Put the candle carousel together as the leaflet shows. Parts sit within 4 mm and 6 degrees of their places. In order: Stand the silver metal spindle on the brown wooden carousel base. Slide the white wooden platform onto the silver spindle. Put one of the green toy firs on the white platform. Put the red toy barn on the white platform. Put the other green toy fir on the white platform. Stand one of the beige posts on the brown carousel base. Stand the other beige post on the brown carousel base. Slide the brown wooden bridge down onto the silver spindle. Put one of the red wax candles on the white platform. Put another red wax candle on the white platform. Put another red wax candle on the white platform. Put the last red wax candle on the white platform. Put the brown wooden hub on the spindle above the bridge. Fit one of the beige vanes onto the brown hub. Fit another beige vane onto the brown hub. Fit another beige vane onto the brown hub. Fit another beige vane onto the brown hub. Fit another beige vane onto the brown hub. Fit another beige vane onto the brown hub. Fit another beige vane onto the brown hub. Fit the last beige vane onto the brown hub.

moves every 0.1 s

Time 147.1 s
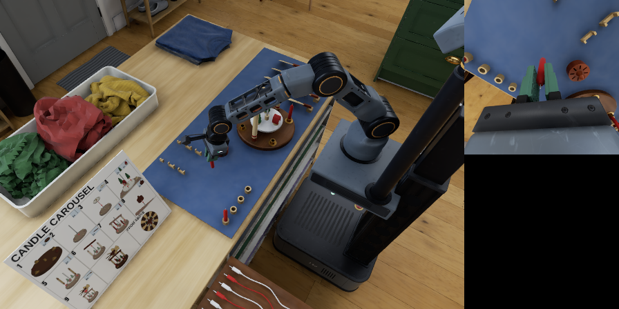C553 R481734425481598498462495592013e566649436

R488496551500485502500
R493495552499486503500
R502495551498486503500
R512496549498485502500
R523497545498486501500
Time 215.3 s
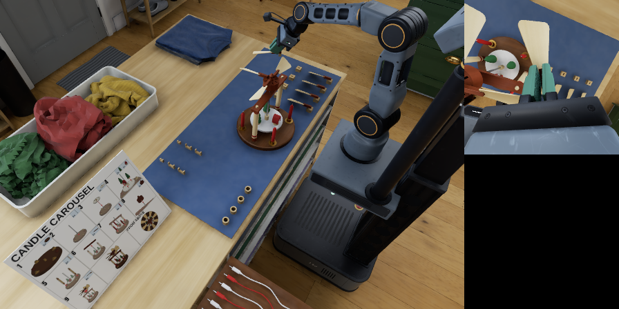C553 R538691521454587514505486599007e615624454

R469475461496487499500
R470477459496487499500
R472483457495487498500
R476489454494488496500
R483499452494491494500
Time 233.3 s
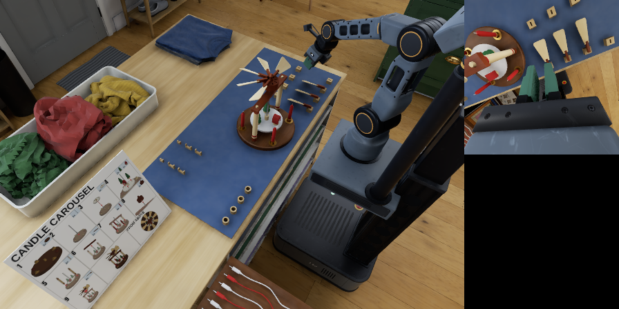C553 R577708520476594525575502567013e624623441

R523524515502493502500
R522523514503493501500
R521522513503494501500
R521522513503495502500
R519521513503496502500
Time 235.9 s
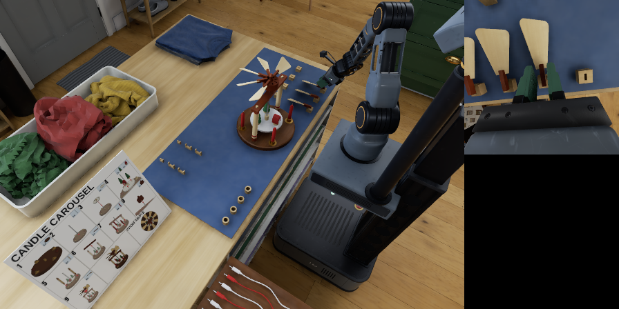C553 R603755546457586528555500584020e624638490

R495509503
R497505501
R499501500
hold
hold
R500500500500500500480
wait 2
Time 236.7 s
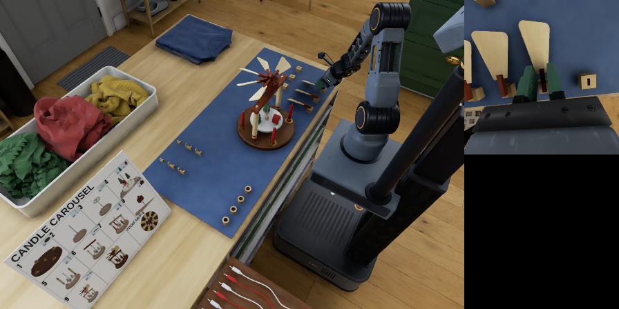C553 R602756546457586528555500584020e623639492

hold
hold
hold
hold
hold
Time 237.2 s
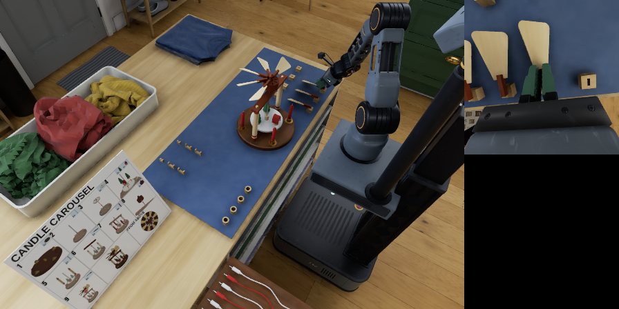C553 R602756546457586528555500584007e623639492

R500490500
R500480500
R500474500500501499500
R500473500499502499500
R500474500499505499500
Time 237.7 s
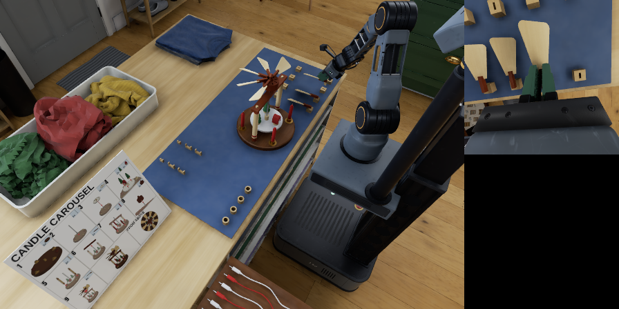C553 R602745546458586529557500582007e623634484

R500475501499508498500
R500476501498510497500
R500478500498511497500
R500479500498511498500
R500481500497510498500
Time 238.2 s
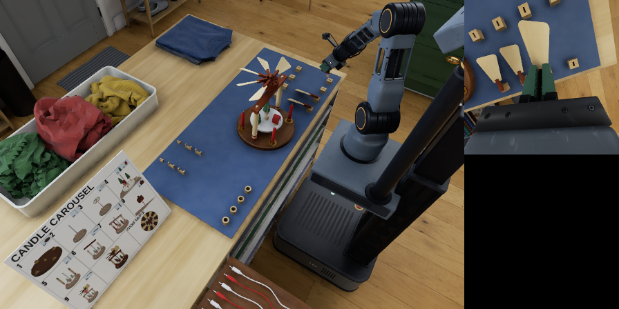C553 R602733546468589533570499571007e621628471

R500481501497509498500
R500480500497510498500
R500480500497510498500
R500480500497510498500
R499478499497512498500
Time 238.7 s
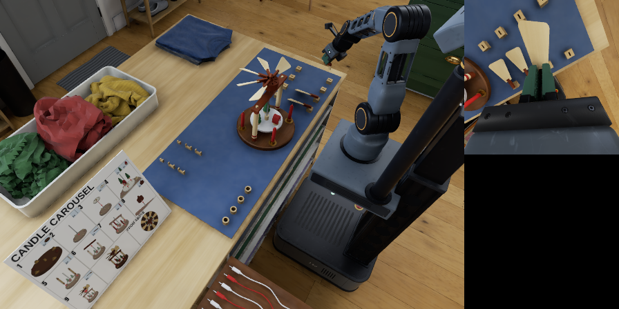C553 R602722547478592533582500557007e621625463

R498476498497513498500
R497476497497514498500
R496476496497515498500
R494476494497516499500
R492477492498517499500
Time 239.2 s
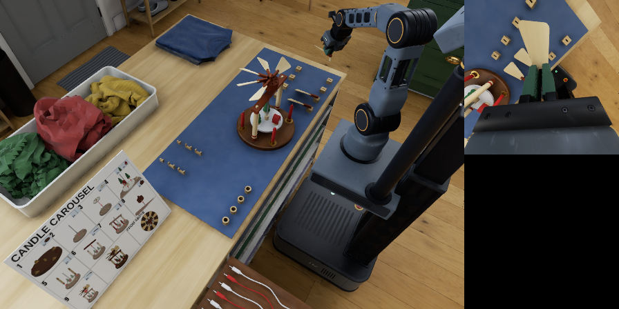C553 R600708544491594532596499530007e621624455

R490478491498517499500
R488480489498518500500
R487481487499519500500
R485482485499519500500
R483484483500518500500
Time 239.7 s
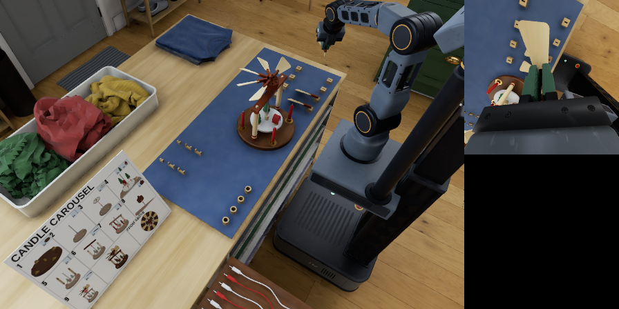C553 R592697537504595531600498495007e621623448

R482486483500518500500
R482488482501518500500
R481489481501519499500
R479490479501519499500
R478491479501518499500
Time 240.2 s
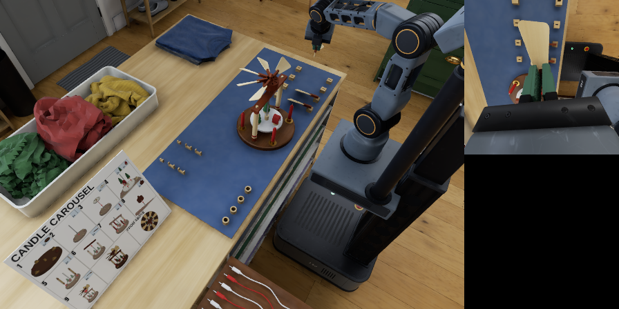C553 R582690526517594530592496461007e622623445

R479492478501518499500
R479493478502519499500
R478494477502519499500
R478495477501518499500
R478495477500518499500
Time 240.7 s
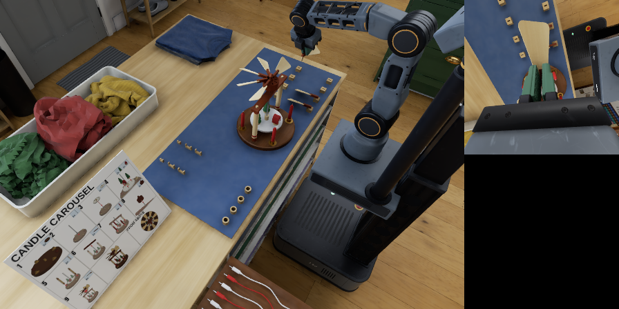C553 R570686514529592525573496432007e619623447

R478496477500518499500
R477497476501518499500
R477498475501519499500
R477499474500518499500
R477500474500518499500
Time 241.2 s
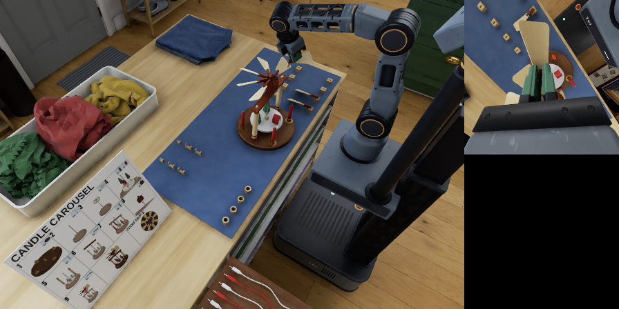C553 R557685500539591515545496411007e611624451

R477502474500518499500
R478503474501517500500
R482504480501513500500
R488503486500509500500
R494502493499505500500
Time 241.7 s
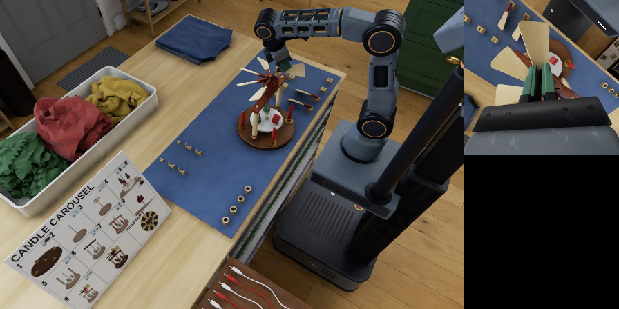C553 R547686489542590506521497402007e603626453

hold
hold
hold
hold
R500504499
R500508498501500501500
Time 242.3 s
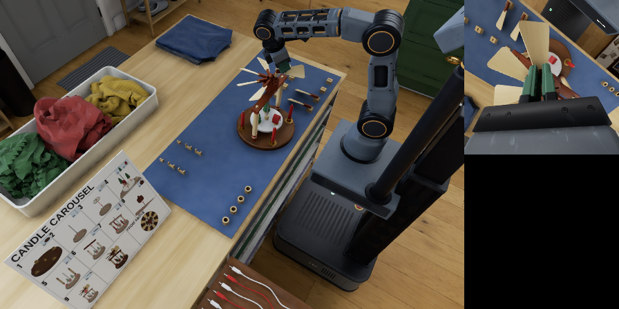C553 R547688489542591506521497402007e602626453

R500508499
R501506500
R502504501
R503501501500500499500
R501500500501500494500
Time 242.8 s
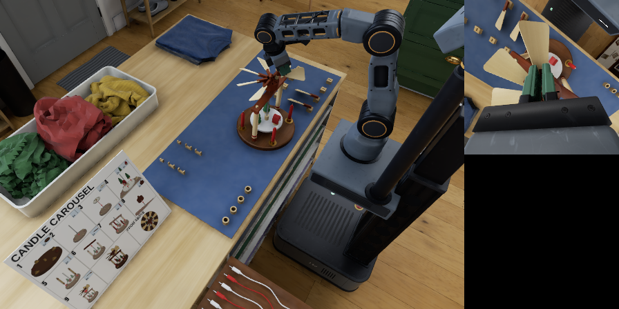C553 R548690489542591506521497402007e603626453

R498500499502500489500
R495500499503500487500
R496499499503500488500
R498499500501500492500
hold
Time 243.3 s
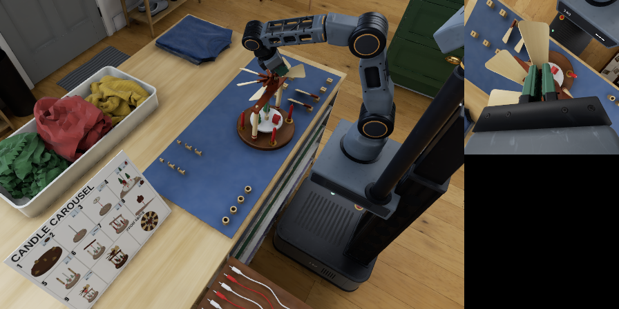C553 R546690488559580510520497402007e594629455

hold
hold
hold
R500504500501500501500
R500508499501500502500
R500508499501500502500
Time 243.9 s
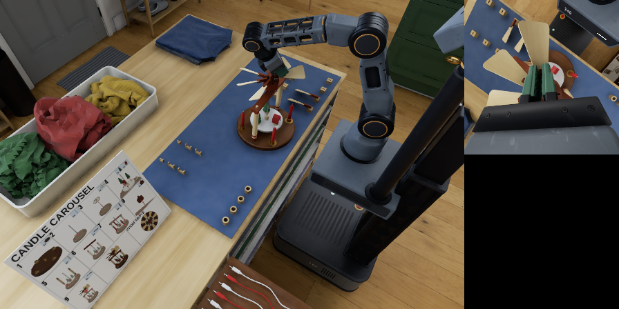C553 R547691488559580510520498402007e594629455

R501507500501500502500
R501505500501500502500
hold
hold
hold
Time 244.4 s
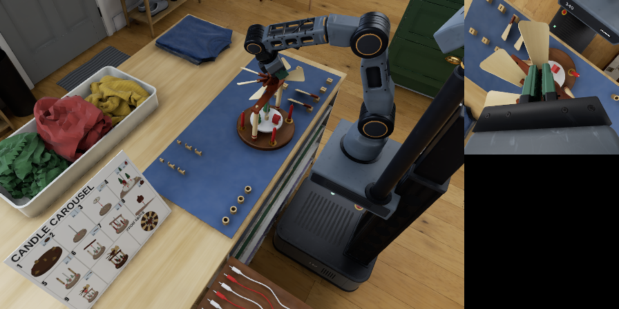C553 R547693488556582511520500402007e595629454

R500500500500500500510
R500500500500500500506
hold
hold
hold
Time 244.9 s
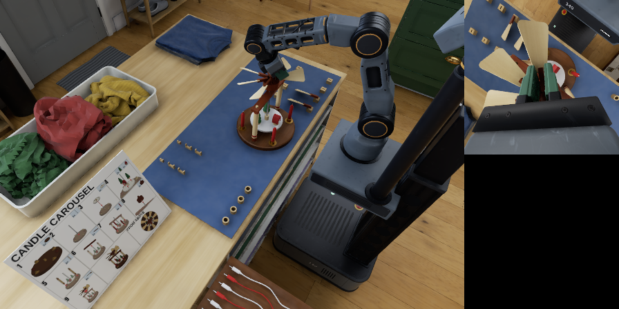C553 R547693488556582511520500402013e595629454

hold
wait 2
R500491500
R500481501
R504475504500501500500
R509477509499503501500
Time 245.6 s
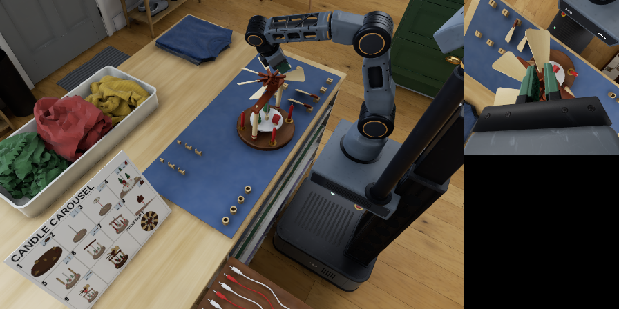C553 R548685489556582510519500402013e597628454

R519489518498506503500
R528502528497510505500
R531511532497512505500
R531516533498512505500
R529520532499511503500
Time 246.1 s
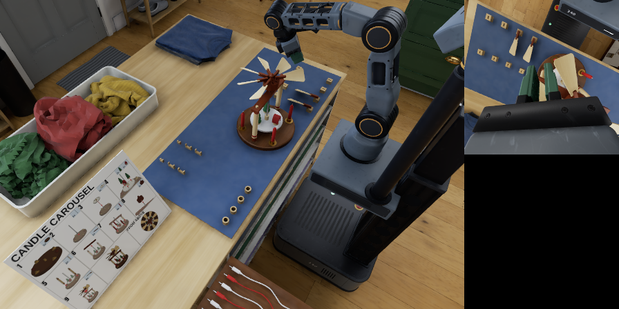C553 R563689505549587496499496400013e604626457

R528524532499511502500
R524529531499511500500
R522533528500512498500
R520538526500512497500
R519541523501511497500
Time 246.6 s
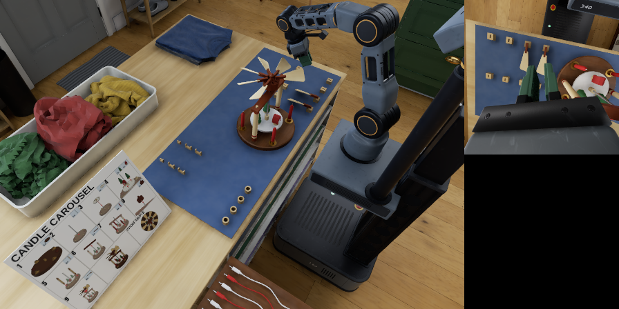C553 R576707520548586483477494403013e602630468

R517542520501511496500
R515543518501512495500
R514545517500512494500
R514545515500511494500
R513543514500511495500
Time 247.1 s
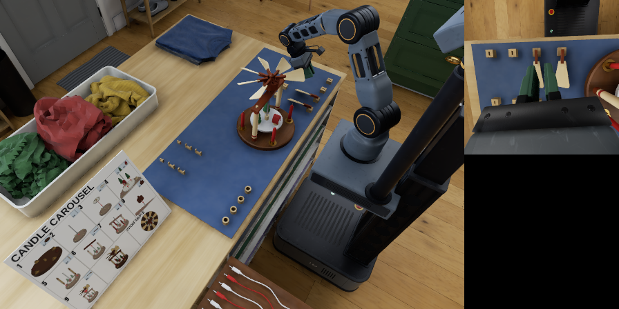C553 R584731529552581472455498411013e596639484

R512540513500510495500
R509531510500507496500
R506522506500505497500
R503510502
R501503501
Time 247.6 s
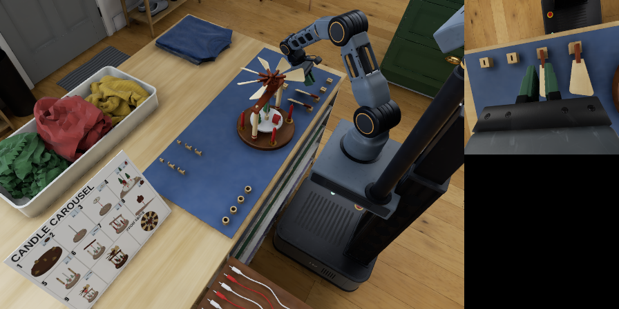C553 R588743533553578466446500416013e594649495

R500500500
hold
R501500499500500500507
R504506497
R509512495
R512517493
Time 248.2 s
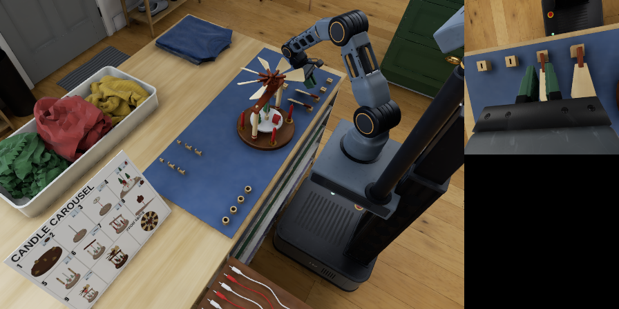C553 R591747532553578466446500416019e594649495

R512518492
R511517493
R510515494500501501500
R508511495
R506508496500500500500
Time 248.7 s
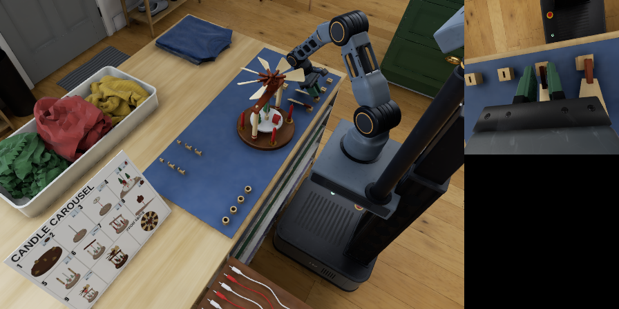C553 R596755528552578466445500416020e595651497

R503504498
hold
R500500500
hold
R500500500500500500480
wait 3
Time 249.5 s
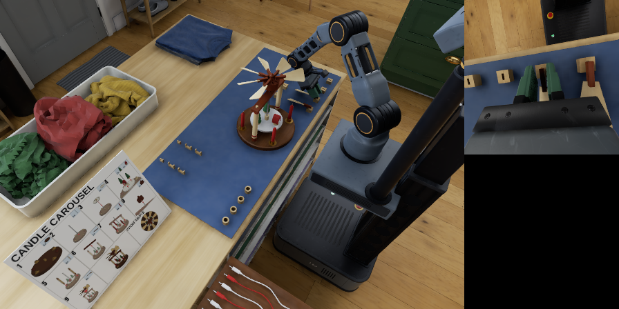C553 R597756528553578466445500416018e595651498

hold
hold
hold
hold
R500489500
R500478500
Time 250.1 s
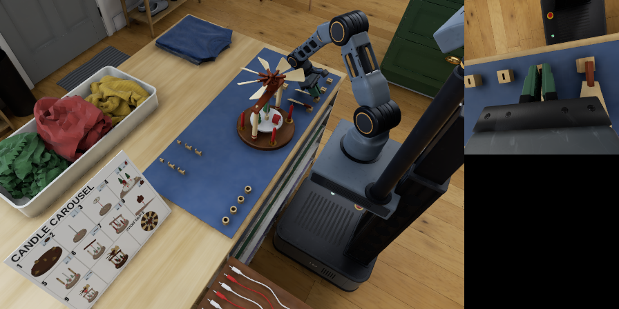C553 R597754528553578466446500416007e596650497

R500469500500498500500
R499465501500494501500
R497461502499489501500
R497461502499484502500
R496461503499482502500
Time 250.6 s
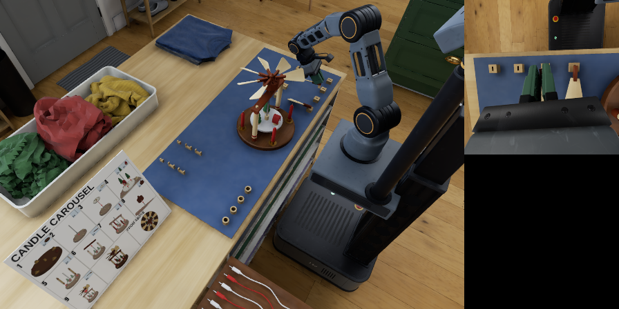C553 R596737528555579472457499410007e600639486

R496460503499482502500
R496460503499481502500
R496461503499481502500
R495462503499481502500
R495463502499482502500
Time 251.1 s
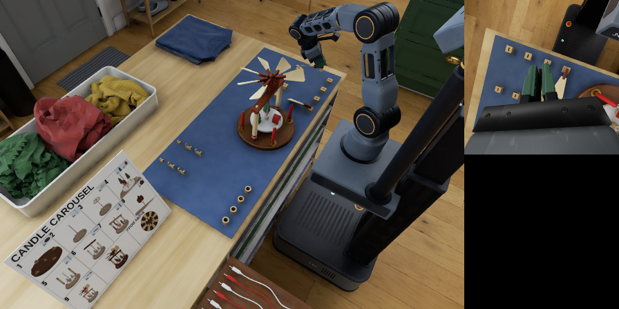C553 R593713530558582494495496400007e605630472

R494467501499482502500
R493469500499481501500
R492471499499481501500
R492473497500481501500
R491476496500482501500
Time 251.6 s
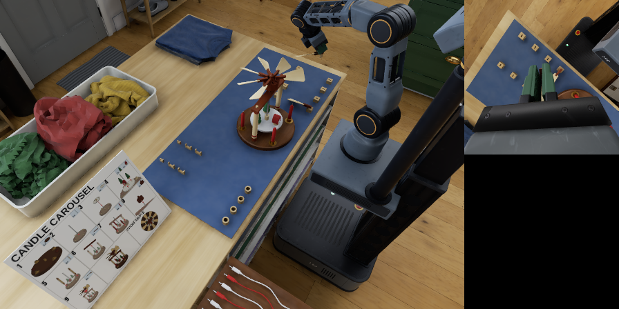C553 R589696530554583513531495405007e611626460

R490479496500482501500
R489481496501481501500
R488482494501481501500
R488483493501482501500
R488485493501482501500
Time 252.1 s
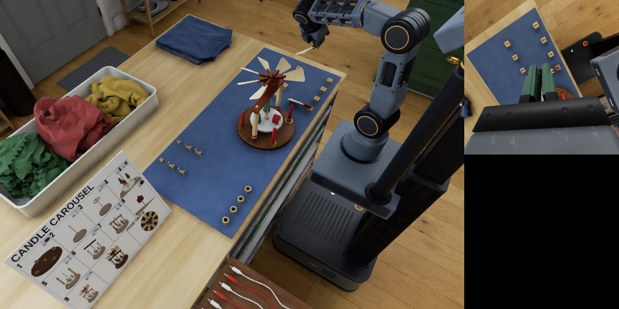C553 R583685527544584532563497422007e617624451

R487487492501481502500
R486489492501481502500
R485489491501482502500
R485491490501482502500
R485492489502481502500
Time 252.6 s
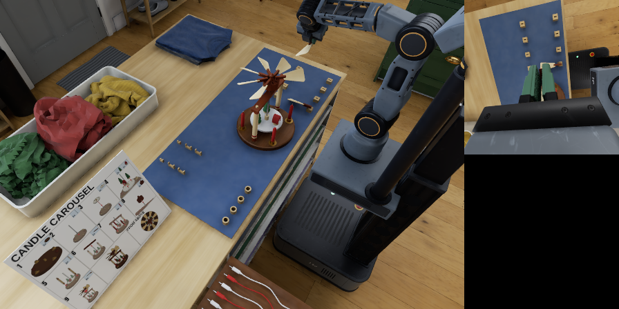C553 R575679522527584547586500450007e624623443

R485493489502482502500
R485494489501482502500
R485495488501481501500
R486496487502481501500
R485497487502481501500
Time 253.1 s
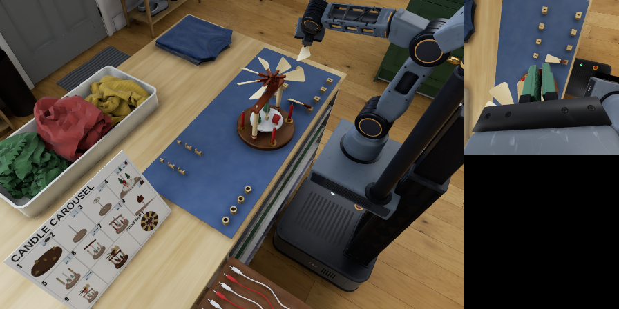C553 R567676516506583556598504483007e631624438

R485498487501481501500
R486499486501481501500
R486500485502482501500
R486501486502482501500
R486502485502481501500
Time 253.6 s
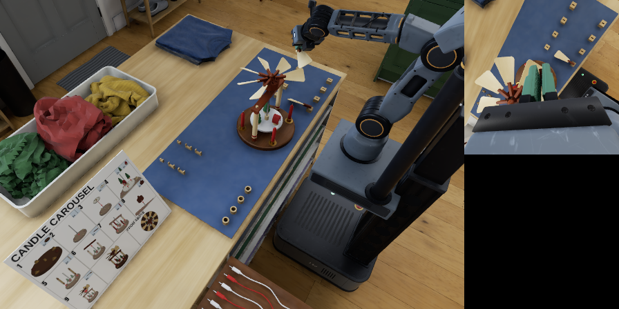C553 R559676508484581557598506519007e638625435

R487502484502481501500
R487504484503481501500
R486505484503481501500
R487506483503482501500
R487507483503482501500
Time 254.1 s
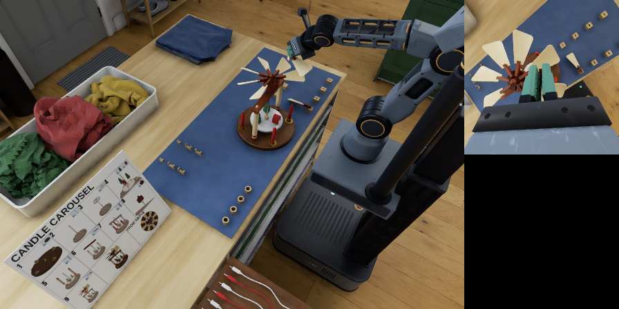C553 R551678499463577552585505553007e643627433

R488507483503482501500
R488508482504481501500
R488509482504482502500
R489509483503484502500
R492508486503487502500
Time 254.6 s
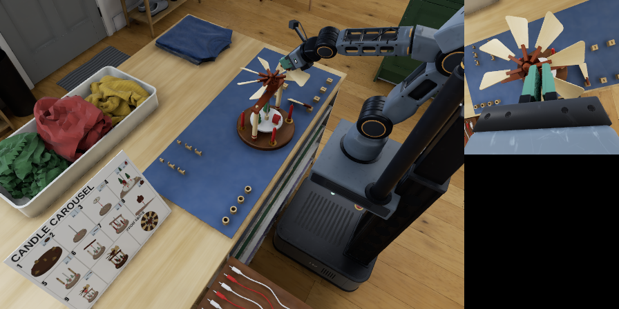C553 R545683489445573541562502578007e647628433

R494506490502491501500
R497503495501495500500
R499501499500498500500
hold
hold
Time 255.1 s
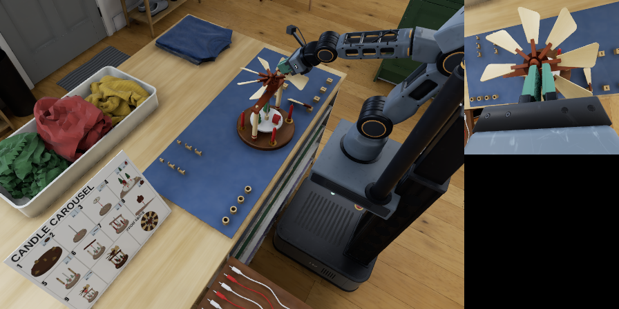C553 R543684486441571538555501584007e647628433

R496504493500500501500
R493507488
R494508491
R498507497499500500500
R500506499
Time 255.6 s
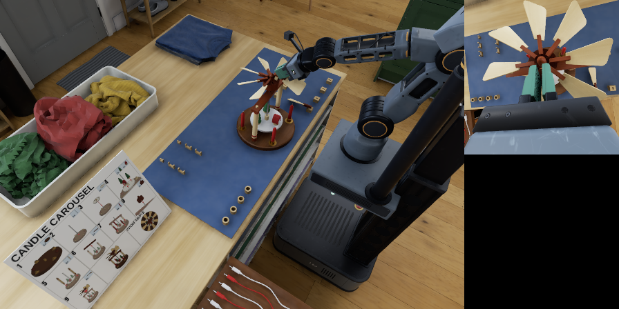C553 R541688483440571537555502584007e646627435

R501505499
R502504499
R503502499
R501501500497500495500
R498501502494500490500
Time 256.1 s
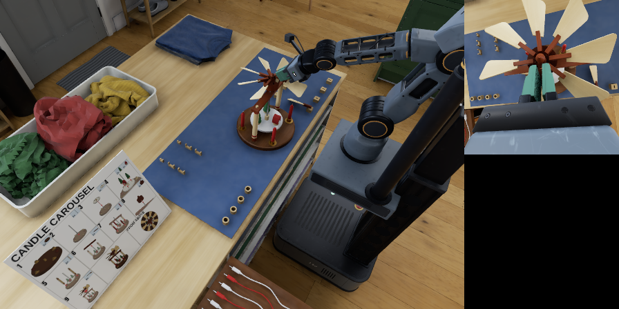C553 R542689482441572537555502584007e646627435

R495502503492500488500
R496502502493500490500
R498501500496500494500
hold
R500500500
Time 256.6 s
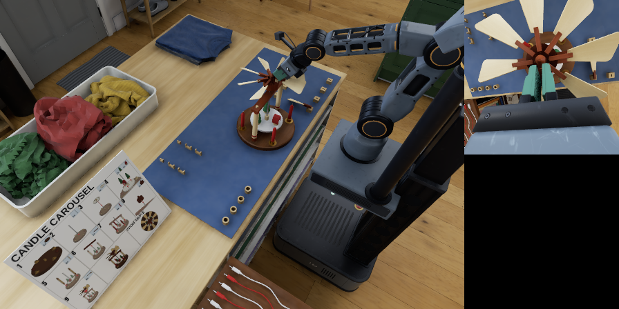C553 R541690483454584528555502583007e639625437

hold
hold
hold
R500503500501500500500
R500507500502499501500
R500509500502499501500
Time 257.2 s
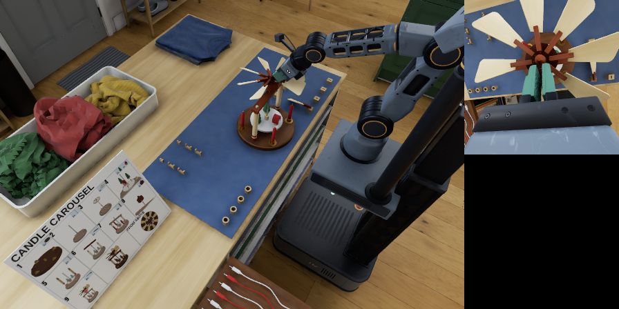C553 R540692483453583530554501584007e639625438

R500507500502500501500
R500504499
hold
R500500500
hold
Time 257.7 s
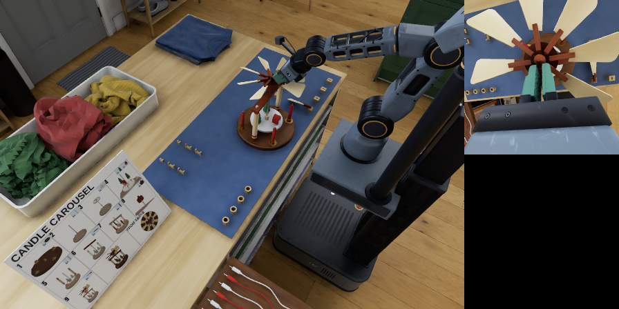C553 R540693483452582531554500584007e639625438

hold
hold
R500500500500500500510
R500500500500500500506
hold
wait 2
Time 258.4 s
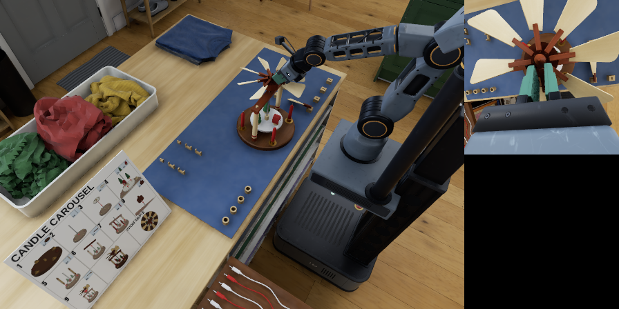C553 R540693483452582531554500584013e639625438

hold
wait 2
R500490501
R500480501
R503475505500500499500
R506476512499501497500
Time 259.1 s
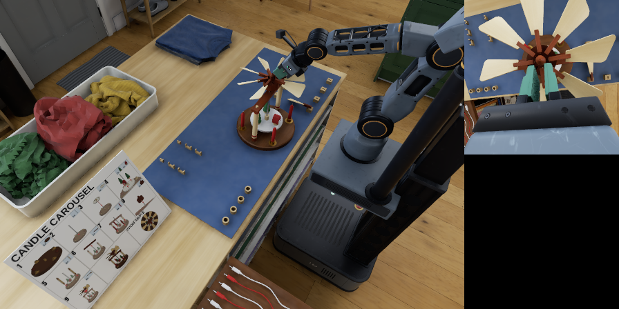C553 R541688483452582531554500584013e640625437

R512484526498502493500
R518494539498502489500
R521501545497502488500
R522505546497503487500
R520511546496502486500
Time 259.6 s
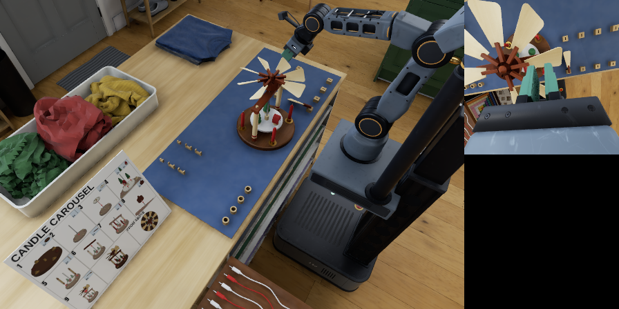C553 R550683504470591528557494582013e631624438

R519517545494502485500
R516525543492501485500
R512531538491501486500
R509537535490501486500
R507540531489500486500
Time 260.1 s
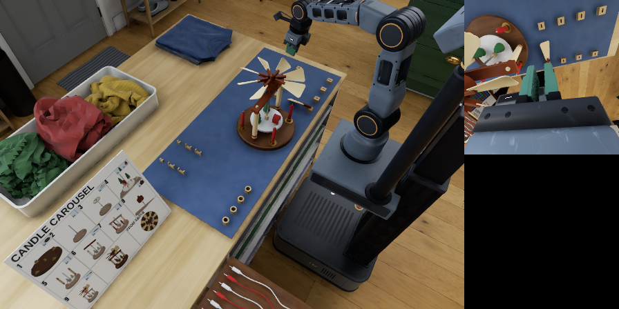C553 R558697526496599512556492582013e612625457

R505542527489500487500
R503544522488501487500
R505544517488501487500
R508542511488501487500
R511539502489501487500
